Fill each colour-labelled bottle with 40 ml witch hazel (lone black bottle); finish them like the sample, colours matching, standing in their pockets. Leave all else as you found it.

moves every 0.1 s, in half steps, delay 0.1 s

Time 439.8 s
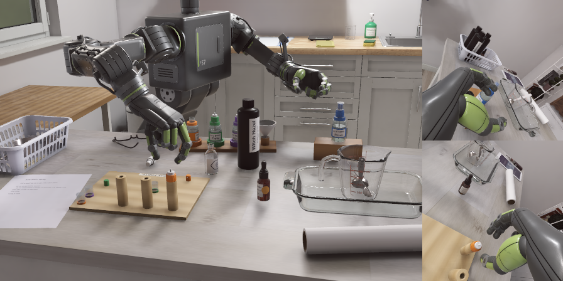C519 R472596498500600500595500470036t515521625i524572625m506573626r490541566l479539559e415553569 L568586598481526405402500520050t515486625i524421625m507421625r490459566l478461560e579603713

R500506504
hold
hold
hold
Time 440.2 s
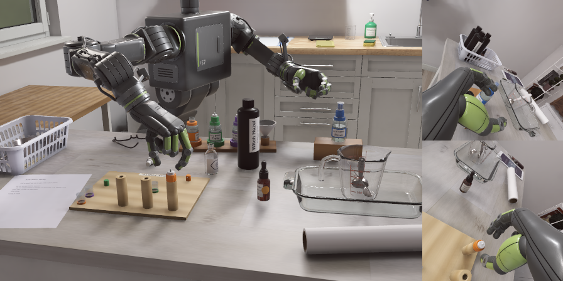C519 R472599498500600500595500470036t515521625i524572625m506573626r490541566l479539559e415553569 L568586598481526405402500520050t515486625i524421625m507421625r490459566l478461560e579603713

hold
hold
hold
hold
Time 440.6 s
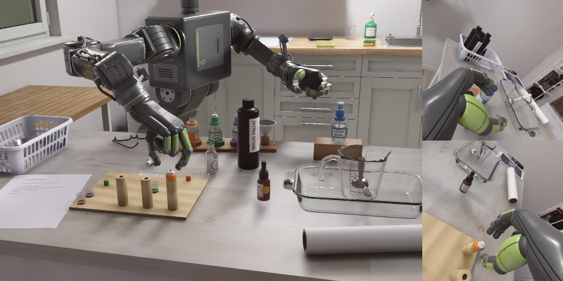C519 R472599497500600500595500470036t515521625i524572625m506573626r490541566l479539559e415553569 L568586598481526405402500520050t515486625i524421625m507421625r490459566l478461560e579603713

hold
hold
hold
hold
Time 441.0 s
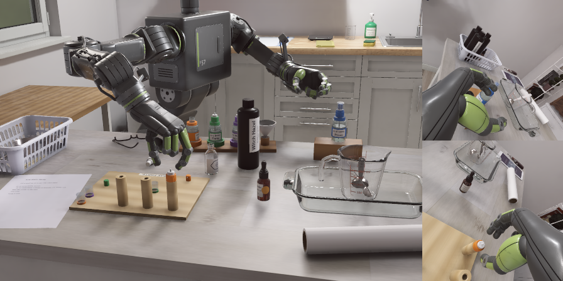C519 R472599497500600500595500470036t515521625i524572625m506573626r490541566l479539559e415553569 L568586598481526405402500520050t515486625i524421625m507421625r490459566l478461560e579603713

hold
hold
R501504508
R501510512
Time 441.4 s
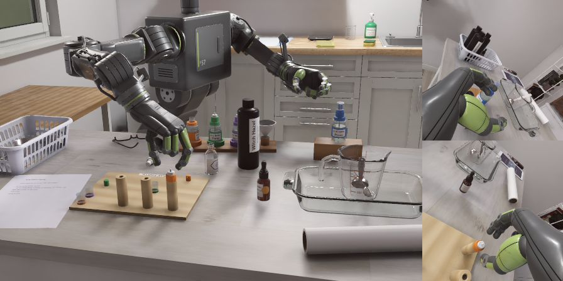C519 R472599497500600500595500470036t515521625i524572625m506573626r490541566l479539559e415553569 L568586598481526405402500520050t515486625i524421625m507421625r490459566l478461560e579603713

R499522512
R499530510
R501526506
R500518504
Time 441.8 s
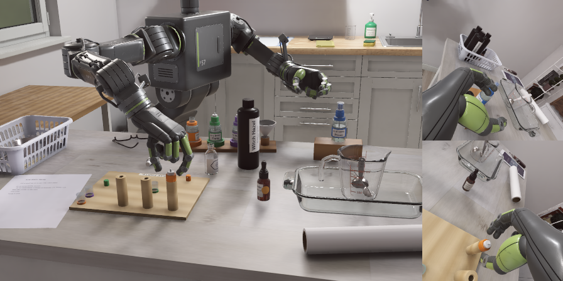C519 R472604499500600500595500470036t515521625i524572625m506573626r490541566l479539559e414554569 L568586598481526405402500520050t515486625i524421625m507421625r490459566l478461560e579603713

hold
hold
hold
hold
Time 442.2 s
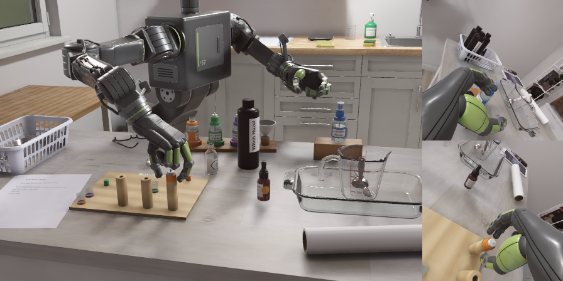C519 R472607499500600500595500470036t515521625i524572625m506573626r490541566l479539559e414555569 L568586598481526405402500520050t515486625i524421625m507421625r490459566l478461560e579603713

hold
hold
hold
hold
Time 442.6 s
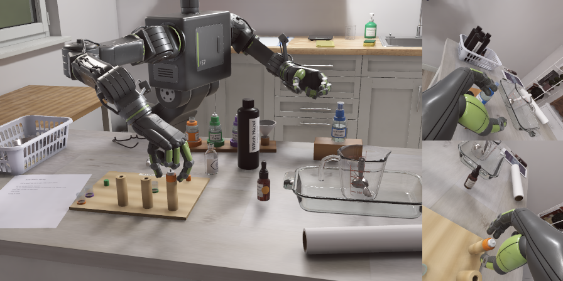C519 R472606499500600500595500470036t515521625i524572625m506573626r490541566l479539559e414555569 L568586598481526405402500520050t515486625i524421625m507421625r490459566l478461560e579603713

hold
hold
hold
hold
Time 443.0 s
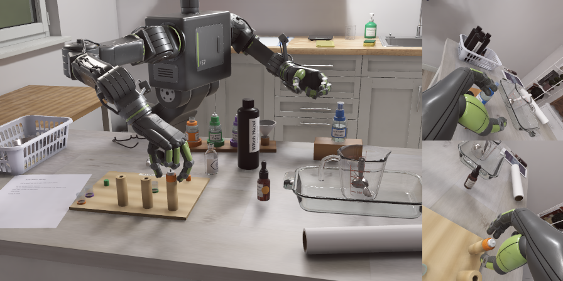C519 R472606499500600500595500470036t515521625i524572625m506573626r490541566l479539559e414555569 L568586598481526405402500520050t515486625i524421625m507421625r490459566l478461560e579603713

hold
hold
hold
hold
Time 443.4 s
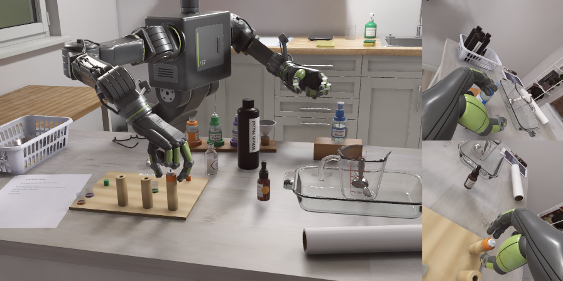C519 R472606499500600500595500470036t515521625i524572625m506573626r490541566l479539559e414555569 L568586598481526405402500520050t515486625i524421625m507421625r490459566l478461560e579603713

hold
hold
Rt500506500i500496501m500494500 L493498507
R500498504500498500500 L481498510
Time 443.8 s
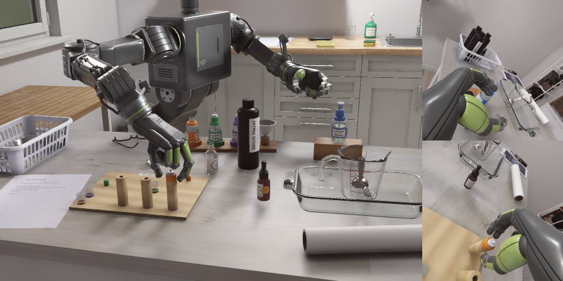C519 R472606499500600500595500470036t515521625i524572625m506573626r490541566l479539559e414555569 L568586598481526405402500520050t515486625i524421625m507421625r490459566l478461560e579603713

Ri500495500m500494500 L463496515500498500500
Rt500505500i500493500m500494500 L448496520
R498496502t500505500i500493500m500494500 L440496523e482518484
R498496502498498500500t500505500i500494500m500494500 L442496523498498500500e482514484
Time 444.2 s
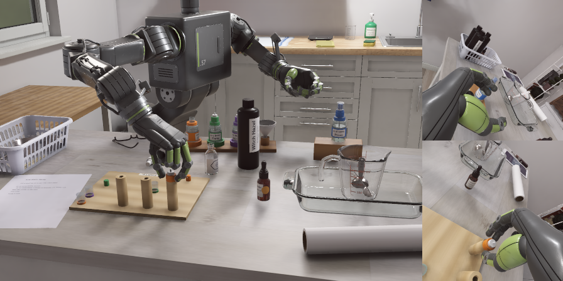C519 R473607499500600500596500471025t515527625i524568626m506567626r490541566l479539559e414555569 L563586600481526405402500519050t515486625i524421625m507421625r490459566l478461560e576606712

Rt500505500i500493500m500494500 L460496517
R500494504500498500500t500503499i499496499m500498499 L475498511
R500486504t500511496i498494497m499495497r500500498l500500499
R498470502t501519493i498491496m499492495r500500497l500500497 L497498504
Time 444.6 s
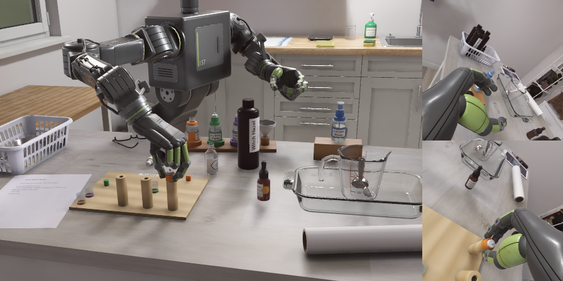C519 R473606499500600500596500472016t515530625i525561627m507561626r490541566l479539559e414554569 L552586604482526405402500518050t515486625i524421625m507421625r490459566l478461560e573608710

R498444502t502521493i498490497m499491496
R500420504r500500497
R503406506i498489497r500500497l501501498
R510406513500500502500i498489496l501501498
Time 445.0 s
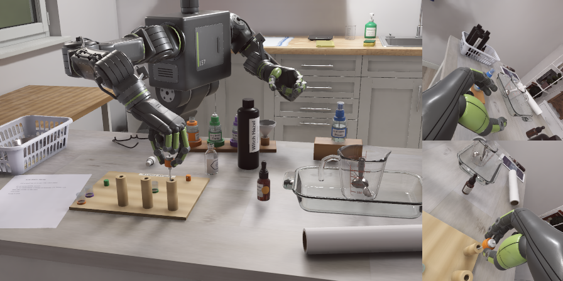C519 R472598499500600500596500472013t515532624i524561626m506560625r490540563l479540557e414553569 L552586604482526405402500518050t515486625i524421625m507421625r490459566l478461560e573609709

R536432534500496502500t502518494r500500497l501501498 L500498502
R565462555500492500500l500500498
R581484567500492500500r500501497l500500498
R583492570500492500500
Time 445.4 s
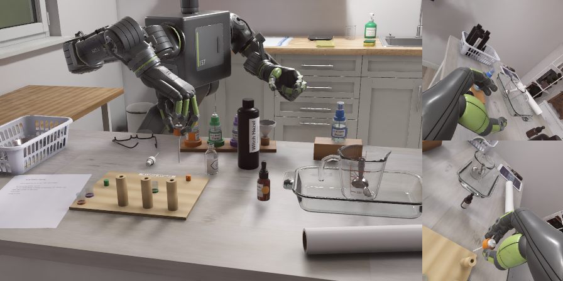C519 R480581505500600500597500475013t515532624i523561626m505560625r490540560l479541554e416551568 L552586604482526405402500518050t515486625i524421625m507421625r490459566l478461560e573609709

R583494572500492500500r500501498l500501498
R581492571500492500500e517484494
R580492575500492500500e519476494
R576490577500492498500r500501499
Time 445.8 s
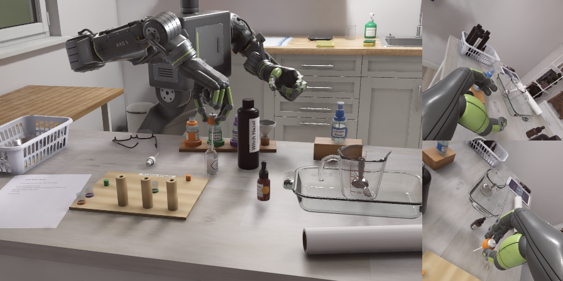C519 R496580518499600500598501480013t515532624i523561626m505560625r490541557l478541552e418549567 L552586604482526405402500518050t515486625i524421625m507421625r490459566l478461560e573609709

R572490582500492498500
R569490584502492498500
R562490581502492500500
R556490576500492500500
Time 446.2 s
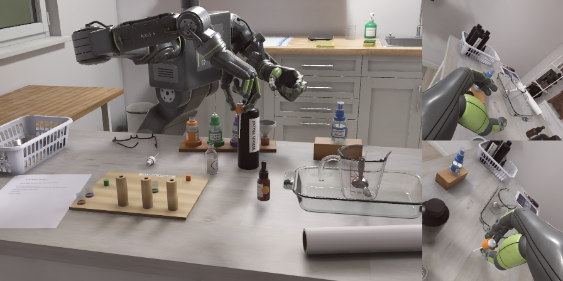C519 R515579537500600500599500487013t515532624i523561626m505560625r490542556l478541551e423544566 L552586604482526405402500518050t515486625i524421625m507421625r490459566l478461560e573609709

R556490580500492500500
R557488586500490500500e537470493
R558486592500490498500e542466495
R556486594500490498500e544466497
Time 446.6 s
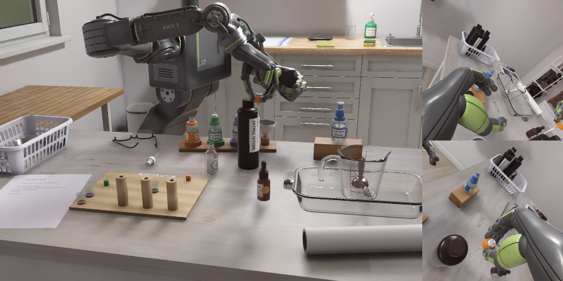C519 R528577554499600500600501493013t515532624i523561626m505560625r490542556l478541551e431539564 L552586604482526405402500518050t515486625i524421625m507421625r490459566l478461560e573609709

R556488594500490500500e552464498
R554488592502492500500e559464501
R547488585502492500500e555468503
R540488578500492498500e551470506
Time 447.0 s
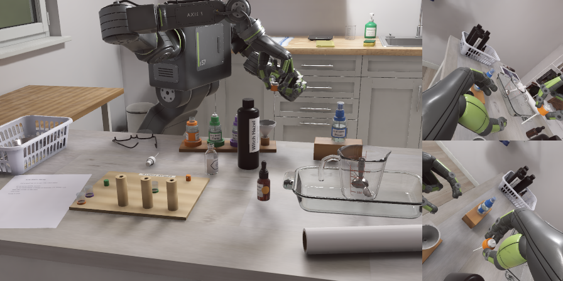C519 R541574574499600500600501500013t515532624i523561626m505560625r490542556l478541551e443531563 L552586604482526405402500518050t515486625i524421625m507421625r490459566l478461560e573609709

R529490557
R518494534500498500500
R506496515
R501498506
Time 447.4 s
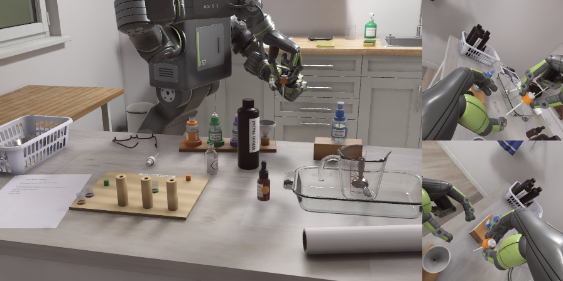C519 R548573586500600499600500504013t515532624i523561626m505560625r490542556l478541551e451526564 L552586604482526405402500518050t515486625i524421625m507421625r490459566l478461560e573609709

hold
hold
hold
hold
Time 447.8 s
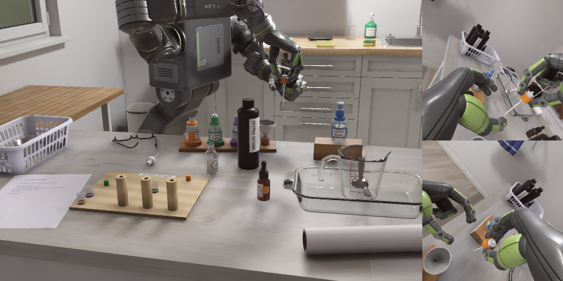C519 R548573586500600500600501504013t515532624i523561626m505560625r490542556l478541551e451526564 L552586604482526405402500518050t515486625i524421625m507421625r490459566l478461560e573609709

hold
hold
B498499500
B491497500
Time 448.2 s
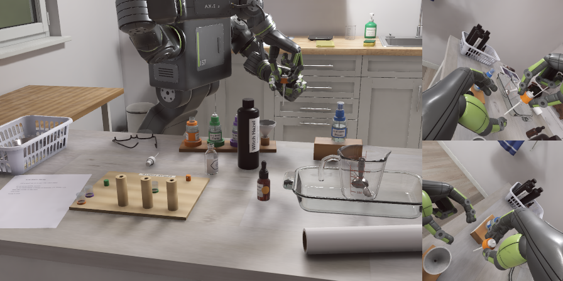C519 R548573586499600500600501504013t515532624i523561626m505560625r490542556l478541551e451526564 L552586604482526405402500518050t515486625i524421625m507421625r490459566l478461560e573609709

B480493500
R493494505500500498500 B469489500
B459486500
R490494503 B450483500
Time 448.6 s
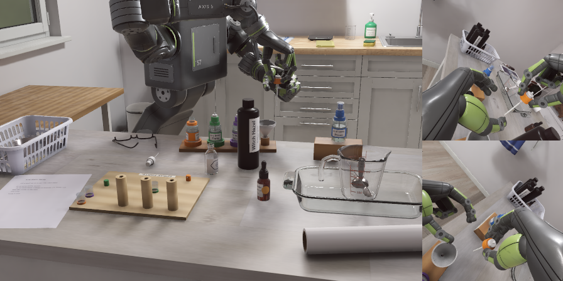C519 R541573588499600500600501504013t515532624i523561626m505560625r490542556l478541551e443526567 L545586606482526405402500518050t515486625i524421625m507421625r490459566l478461560e565609711

B444481500
B440480500
B440479500
B441479500
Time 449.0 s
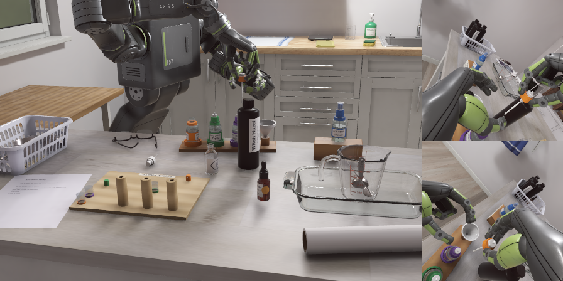C519 R516572596500600500600500504013t515532624i523561626m505560625r490542556l478541551e419526574 L519585613482526405402500519050t515486625i524421625m507421625r490459566l478461560e541609718

B445481500
B451483499
B458486499
B467489500
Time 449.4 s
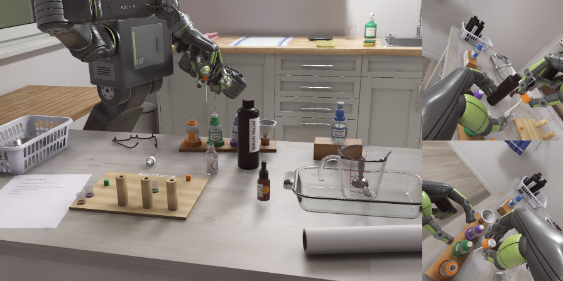C519 R493573602500600500600500504013t515532624i523561626m505560625r490542556l478541551e395526581 L497585620482526405402500518050t515486625i524421625m507421625r490459566l478461560e516609725

B479493500
B491497500
hold
hold
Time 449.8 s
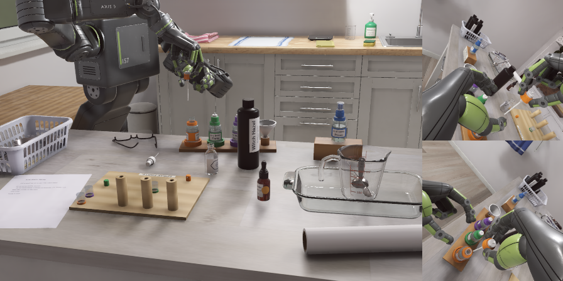C519 R480572606501600500600500504013t515532624i523561626m505560625r490542556l478541551e385526584 L484585624482526405402501518050t515486625i524421625m507421625r490459566l478461560e506609729

hold
hold
hold
hold
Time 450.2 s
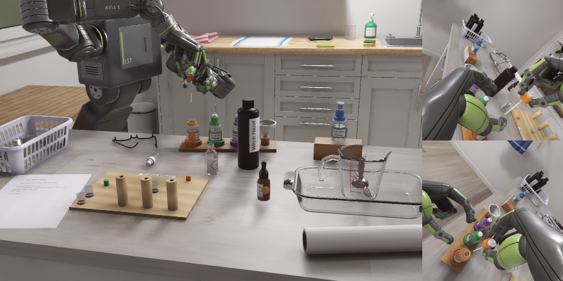C519 R482573605500600500600500504013t515532624i523561626m505560625r490542556l478541551e385526584 L486586623482526405402500518050t515486625i524421625m507421625r490459566l478461560e506609728

hold
hold
hold
hold
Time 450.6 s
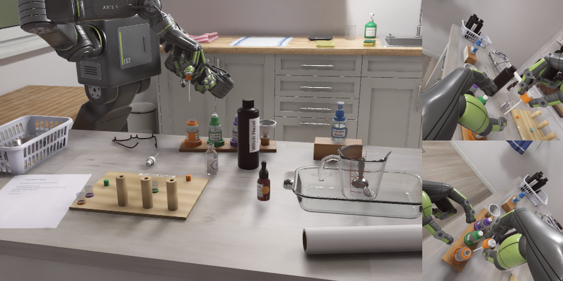C519 R481573606500600500600500504013t515532624i523561626m505560625r490542556l478541551e385526584 L485586623482526405402500519050t515486625i524421625m507421625r490459566l478461560e506609728

Rt501518494i498489496r499501499
hold
hold
hold
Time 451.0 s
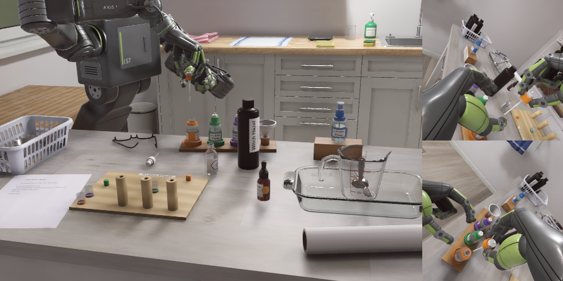C519 R481573606500600500600500504013t514532624i523561626m505560625r490543556l478542551e384526584 L485586623482526405402500519050t515486625i524421625m507421625r490459566l478461560e506609728

hold
hold
hold
hold
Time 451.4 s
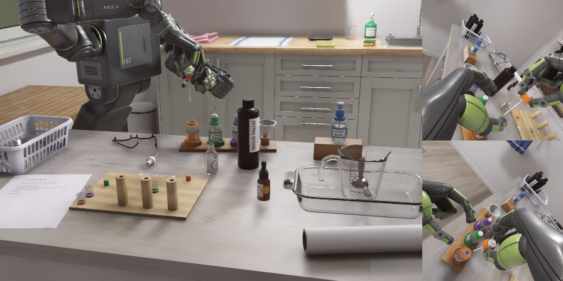C519 R481573606500600500600500504013t514532624i523561626m505560625r489543556l478542551e384526584 L485586623482526405402500519050t515486625i524421625m507421625r490459566l478461560e506609728

hold
hold
R500500502500494500500 L498508502
R502504502500486500500 L500520502
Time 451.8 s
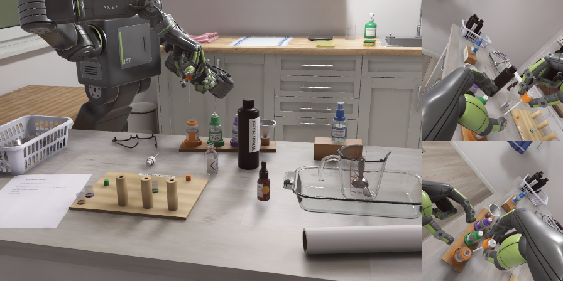C519 R481573606500600500600500504013t514532624i523561626m505560625r489543556l478542551e384526584 L485586623482526405402500519050t515486625i524421625m507421625r490459566l478461560e506609728

R504510501500476500500 L502540502
R506516499500464500500 L502558502e487520528
R508522497502454500500 L502576500e484524532
R508524497502450500500 L502586500e478526535
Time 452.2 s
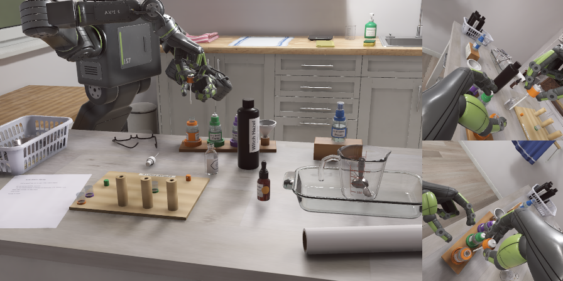C519 R482575605500600500598500518013t514532624i523561626m505560625r489543556l478542551e386529583 L485592623482526405402500519050t515486625i524421625m507421625r490459566l478461560e504612732

R508522499500454498500 L502580500e477524529
R506518499500458498500 L502566502e481520523
R504512500500470500500 L500546502e486514514
R502506502500482500500 L498528502e493506507
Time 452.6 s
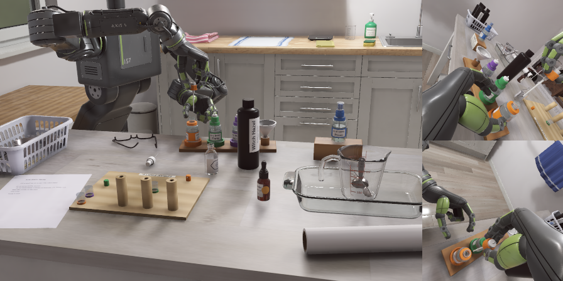C519 R484580604500600500586499550013t514532624i523561626m505560625r489543556l478542551e391535581 L486610622482526405402500519050t515486625i524421625m507421625r490459566l478461560e499617739

L498512502
hold
R500498502500500500500
hold
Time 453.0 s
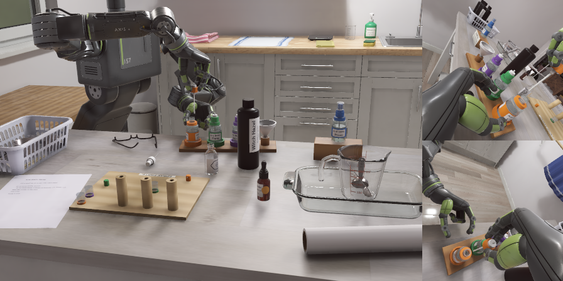C519 R484582604500600501580499560013t514532624i523561626m505560625r489543556l478542551e393537581 L486616622482526405402500519050t515486625i524421625m507421625r490459566l478461560e498618740

hold
hold
R499498504
hold
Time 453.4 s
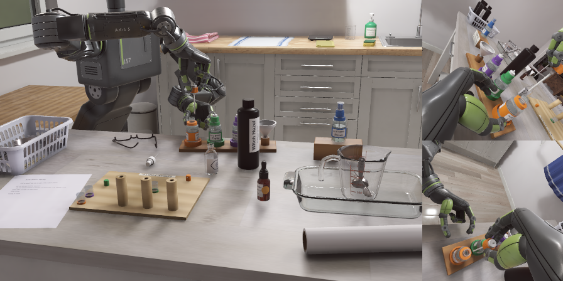C519 R484582604500600501580499561013t514532624i523561626m505560625r489543556l478542551e393537581 L486616622482526405402500519050t515486625i524421625m507421625r490459566l478461560e498618740

hold
hold
hold
hold
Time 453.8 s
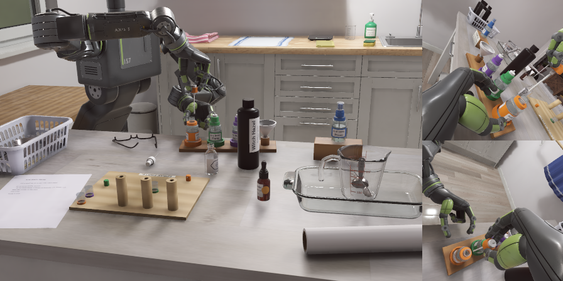C519 R484582604500600501580499560013t514532624i523561626m505560625r489543556l478542551e393537581 L486616622482526405402500519050t515486625i524421625m507421625r490459566l478461560e498618740

L500498504
hold
hold
Rt503519494m501492497
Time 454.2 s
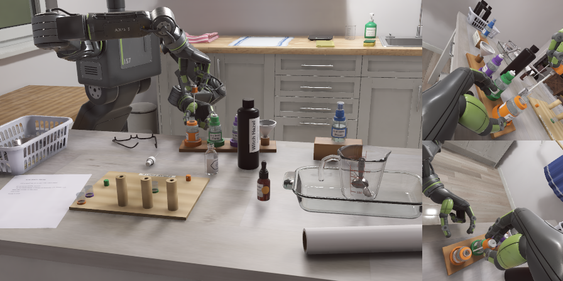C519 R484582604500600501580499560013t514532624i523561626m505560625r489543556l478542551e393537581 L486616623482526405402500519050t515486625i524421625m507421625r490459566l478461560e498618740

hold
hold
hold
hold
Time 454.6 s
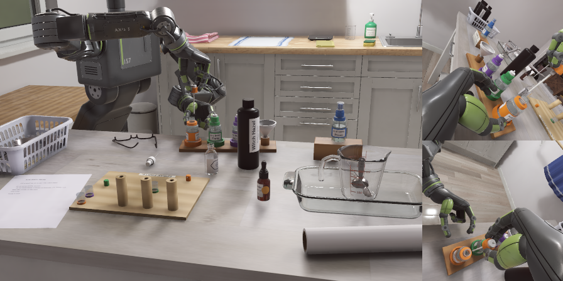C519 R484582604500600501580499560014t514532624i523561626m507561625r489543556l478542551e393537581 L486616623482526405402500519050t515486625i524421625m507421625r490459566l478461560e498618740

hold
hold
hold
hold
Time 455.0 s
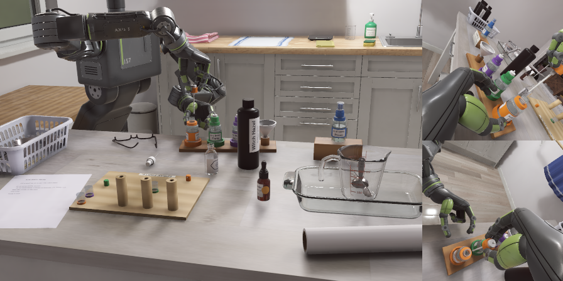C519 R484582604500600501580499560014t514532624i523561626m507561625r489543556l478542551e393537581 L486616623482526405402500519050t515486625i524421625m507421625r490459566l478461560e498618740

hold
hold
hold
hold
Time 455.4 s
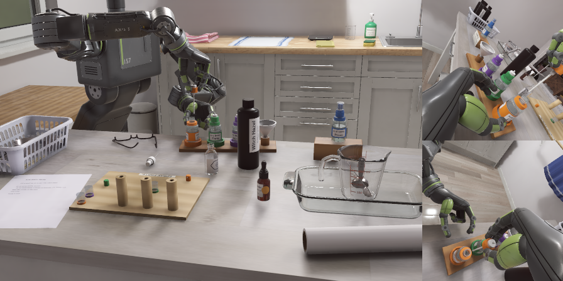C519 R484582604500600501580499560014t514532624i523561626m507561625r489543556l478542551e393537581 L486616623482526405402500519050t515486625i524421625m507421625r490459566l478461560e498618740

hold
hold
hold
hold
